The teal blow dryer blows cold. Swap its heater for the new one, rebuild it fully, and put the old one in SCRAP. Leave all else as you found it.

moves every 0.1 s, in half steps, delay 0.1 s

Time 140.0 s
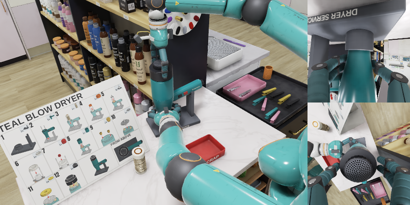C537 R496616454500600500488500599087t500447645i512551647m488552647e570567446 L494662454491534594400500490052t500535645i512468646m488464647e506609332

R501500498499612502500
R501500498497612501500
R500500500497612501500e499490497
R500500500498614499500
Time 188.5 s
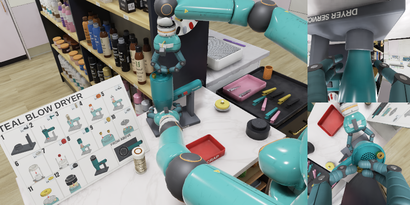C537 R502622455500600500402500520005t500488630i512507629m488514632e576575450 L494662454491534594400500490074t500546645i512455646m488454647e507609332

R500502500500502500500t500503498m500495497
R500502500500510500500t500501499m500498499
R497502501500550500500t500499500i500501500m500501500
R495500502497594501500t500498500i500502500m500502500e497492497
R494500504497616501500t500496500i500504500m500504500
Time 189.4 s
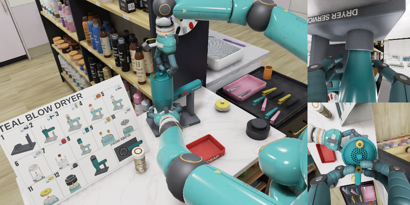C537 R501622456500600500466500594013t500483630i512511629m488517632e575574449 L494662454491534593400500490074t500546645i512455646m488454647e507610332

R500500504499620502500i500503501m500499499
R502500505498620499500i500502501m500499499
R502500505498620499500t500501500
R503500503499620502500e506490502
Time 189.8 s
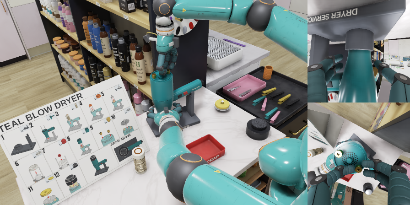C537 R501622457500600500552500585015t500483630i512514630m488516631e575573449 L494662454491534594400500490074t500546645i512455646m488454647e507609332

R505500504499620502500
R507500503497620501500
R506500500497620501500
R506500500498620499500
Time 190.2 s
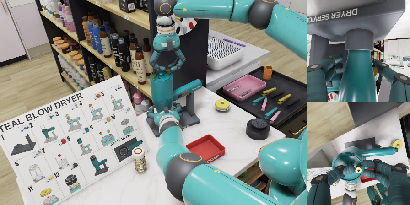C537 R502622458500600500597500524014t500484630i512515630m488516631e576572450 L494662454491534594400500490074t500546645i512455646m488454647e507609332

R505500498498620499500
R506500496498620499500
R504500495497620501500
R504500495499620502500e506490500
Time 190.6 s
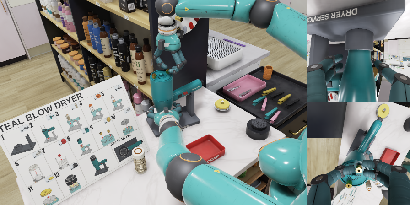C537 R503622458500600500579500439014t500484630i512515630m488516631e577572450 L494662454491534594400500490074t500546645i512455646m488454647e507609332

R502500496500620500500
R500500494497620501500
R499502493497620501500
R500500496498620499500
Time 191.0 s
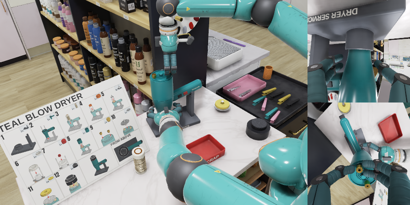C537 R503622456500600500491500400014t500484630i512515630m488516631e578570450 L494662454491534594400500490074t500546645i512455646m488454647e507609332

R498500495498620499500
R495500496497620501500
R495500496497612501500e494490498
R496500498500572500500
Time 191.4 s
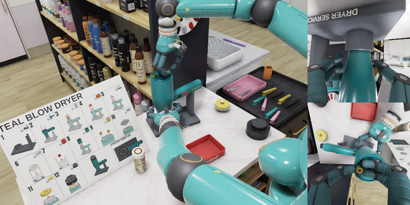C537 R503622455500600500417500444014t500484630i512515630m488516631e578569450 L494662454491534594400500490074t500546645i512455646m488454647e507609332

R498500499500526500500
hold
hold
Rt500504500i500496501m500496500
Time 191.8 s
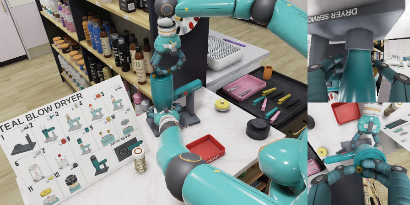C537 R503622455500600500404500473014t500484630i512515630m488516631e577568450 L494662454491534594400500490074t500546645i512455646m488454647e506609332

Rt500505500m500495500
R502500501i500496500m500495500
R502500501500490500500t500501499i500499499m500499499
R504500502500448500500t500504496i500497497m500496497
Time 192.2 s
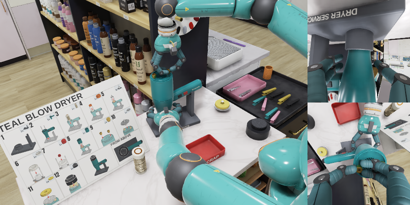C537 R503622455500600500404500472007t500487630i512511631m488513631e578568450 L494662454491534594400500490074t500546645i512455646m488454647e507609332

R503500503502406501500t500508494i500494496m500493495
R505500504502386501500
R505500504503380499500t500509495i500495498m500491496
R502500505503380499500m500490495
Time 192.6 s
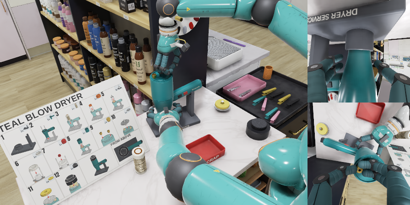C537 R504622456500600500443500418004t500488629i512506627m488514631e579569450 L494662454491534594400500490074t500546645i512455646m488454647e507609332

R500500506503380499500m500489495
R500500506503380499500i500499500
R498500506503380499500t500507496i500500501m500490496
R496500505501380498500i500501501m500491496
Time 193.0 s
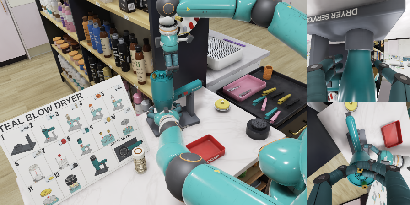C537 R504622457500600500529500404003t500489630i512504627m488514631e578571450 L494662454491534594400500490074t500546645i512455646m488454647e507609332

R496500505501380498500t500505497i500502502m500492497
R497502503502380501500t500504497m500493497
R495502502502380501500t500503498i500503502e496498498
R495502502503380499500t500502498m500494498
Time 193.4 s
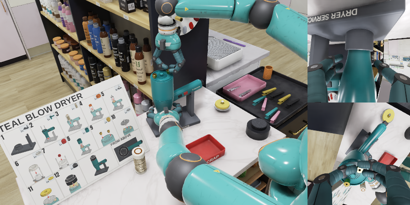C537 R503622458500600500593500462004t500488630i512505629m488514631e577572450 L494662454491534594400500490074t500546645i512455646m488454647e507609332

R494500500503380499500t500502499
R494502498502378501500
R494502498502378501500t500504497i500500499m500493497
R495502496503380499500t500505497
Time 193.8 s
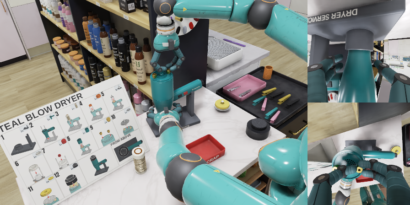C537 R501622458500600500592500539005t500488630i512507629m488513631e576572450 L494662454491534594400500490074t500546645i512455646m488454647e507609332

R495502496503382499500i500499499
R498502495500380500500t500506497i500498500m500492497
R500502494501380498500t500507496i500498499m500492496
R500502494503380499500
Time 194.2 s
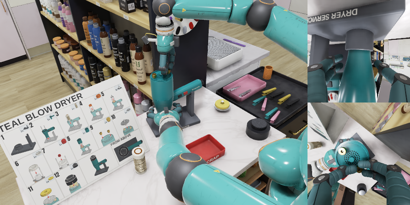C537 R501622457500600500517500599004t500488630i512506629m488513631e575573450 L494662454491534594400500490074t500546645i512455646m488454647e507609332

R500502494502380501500t500506497
R504502495500380500500t500505497i500500501m500492496
R505502498501380498500i500501501m500493497
R505502498503380499500
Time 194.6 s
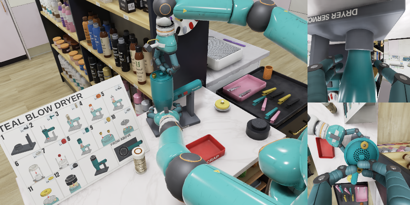C537 R501622455500600500434500575004t500488630i512505628m488514631e575574450 L494662454491534594400500490074t500546645i512455646m488454647e506609332

R505502498502388501500t500504498e507496503
R504502500500428500500i500501500
Rm500494497
hold
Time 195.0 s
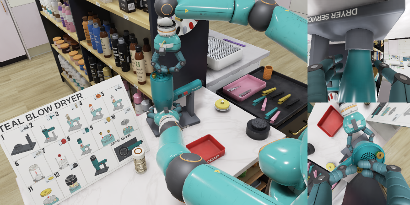C537 R502622455500600500402500520005t500488630i512506629m488514631e577574450 L494662454491534594400500490074t500546645i512455646m488454647e507609332

R500502500500500500500
Rt500503498m500495497
Rt500501499m500498499
R499502502500510500500t500499500i500501500m500501500
R497502501500550500500t500498500i500502500m500502500
R495500502498592499500t500496500i500504500m500504500
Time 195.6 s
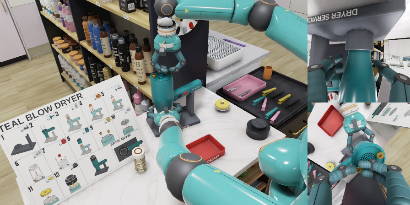C537 R502622455500600500402500522005t500488629i512507629m488514631e577574450 L494662454491534594400500490074t500546645i512455646m488454647e507609332

R495500502497610501500t500496500i500504500m500504500
R495500502499614502500m500502500
R496500505499616502500i500504501m500499500
R498500506497616501500i500504501
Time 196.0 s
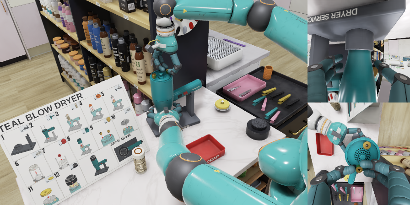C537 R501622455500600500435500576013t500484630i512510629m488517631e576574450 L494662454491534594400500490074t500546645i512455646m488454647e507609332

R500500506497614501500i500503501
R500500504498606499500i500502501
R498500504500568500500
R500500500500526500500i500501501
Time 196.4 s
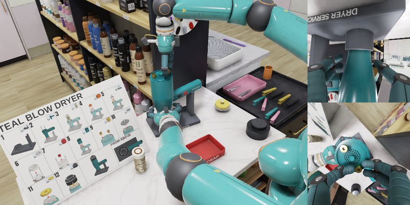C537 R501622457500600500514500599015t500483629i512514630m488516631e575574450 L494662454491534594400500490074t500546645i512455646m488454647e507609332

hold
R500500500
Rt500505500i500496500m500495499
Ri500495500
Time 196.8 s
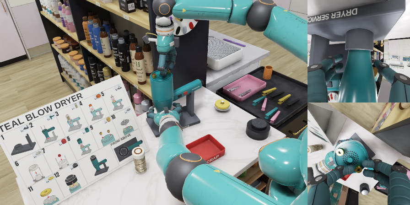C537 R501622457500600500534500594015t500483629i512515631m488516631e575574450 L494662454491534594400500490074t500546645i512455646m488454647e507609332

R500500500500498500500t500505500m500495500
Rt500501499i500500499m500499499
R500500500500490500500t500503497i500498498m500497498
R499500497500454500500t500507494i500496496m500494495
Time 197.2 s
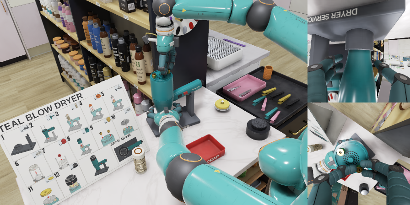C537 R501622457500600500534500594007t500487630i512511630m488513631e575574449 L494662454491534594400500490074t500546645i512455646m488454647e507609332

R500498496500414500500i500495497
R500496496503394499500t500508495i500495498m500491496e503494499
R502496494503390499500
R502496494502390501500t500508496m500490496
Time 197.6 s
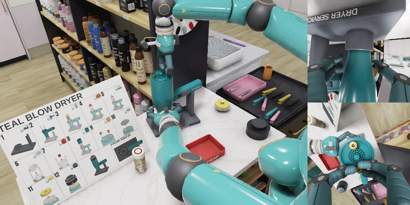C537 R501622456500600501471499596004t500488629i512506627m488514631e575574450 L494662454491534594400500490074t500546645i512455646m488454647e507609332

R503496497500390500500t500509495i500498500m500489495
R505496498501390498500
R505496498503398499500t500508496i500499501m500489495
R503496497502436501500t500506497i500501502m500491496
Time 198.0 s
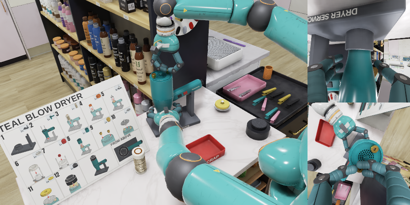C537 R501622455500600500415500553003t500489630i512504627m488514632e576574450 L494662454491534594400500490074t500546645i512455646m488454647e507609332

R503496499500476500500t500504498i500502502m500492496
Rt500503498i500503502
Rt500502498i500503501m500493496
Rt500501499i500503501m500494497
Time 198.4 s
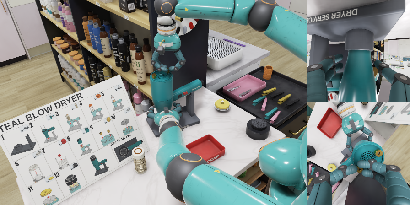C537 R502621455500600500404500526004t500488630i512506629m488514632e576574450 L494662454491534594400500490074t500546645i512455646m488454647e507609332

hold
Rm500495498
hold
hold
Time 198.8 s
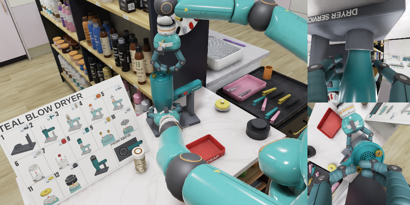C537 R502621455500600500404500527005t500487630i512508630m488513631e576574450 L494662454491534594400500490074t500546645i512455646m488454647e507609332

R500492500t500503498
R500484500m500495497
R500474500
R503466499500506500500t500504498i500499500m500494497
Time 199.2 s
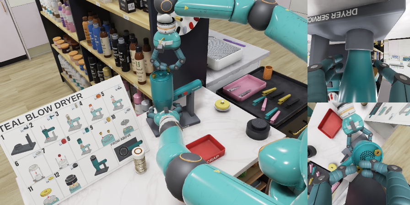C537 R502619455500600500404500527006t500487630i512508630m488513631e576573450 L494662454491534594400500490074t500546645i512455646m488454647e507609332

R510462496500526500500
R520466493498548499500
R538478485498568499500
R556490480500584500500
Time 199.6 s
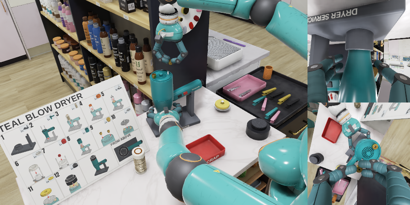C537 R504612454500600500410500544005t500487630i512507630m488513631e577570450 L494662454491534594400500490074t500546645i512455646m488454647e507609332

R568508476500598500500t500503498i500501500m500495497e572488519
R571522475497606501500
R563544478497610501500
R551560480497612501500
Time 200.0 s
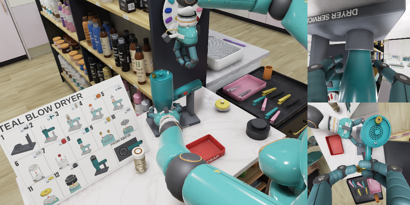C537 R519614449500600501469499595005t500487630i512508630m488513631e592568454 L494662454491534594400500490074t500546645i512455646m488454647e506609332

R545568484496612500500t500504498i500499500m500494497
R543570485496612500500
R543570485498610499500t500504497e538504503
R541572484498610499500
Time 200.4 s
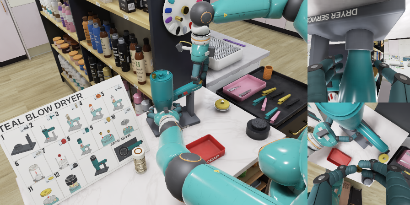C537 R529629445500600500549500587005t500487630i512507630m488513631e603570456 L494662454491534594400500490074t500546645i512455646m488454647e506609332

R538572485497612501500t500504498
R538574487499612502500m500495497
R533574488500610500500t500503498i500501500
R531574489498608499500
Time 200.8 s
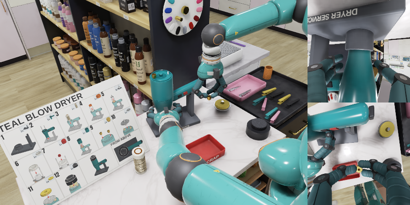C537 R538645442500600501597500523005t500487630i512507630m488513631e610572456 L494662454491534594400500490074t500546645i512455646m488454647e506609332

R521566491497594501500
R515556495499576502500e502510501
R507546499500546500500t500504498i500499500m500494497
R500540500500518500500t500505497
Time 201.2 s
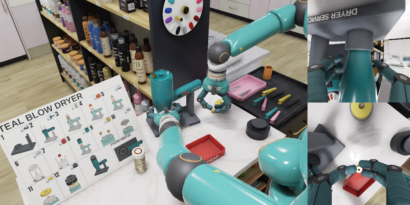C537 R542659441500600500592500460006t500487630i512508630m488513631e612576456 L494662454491534594400500490074t500546645i512455646m488454647e507609332

R500550500m500493497
R500558500500502500500m500494497
R500566500t500504498
R502568501
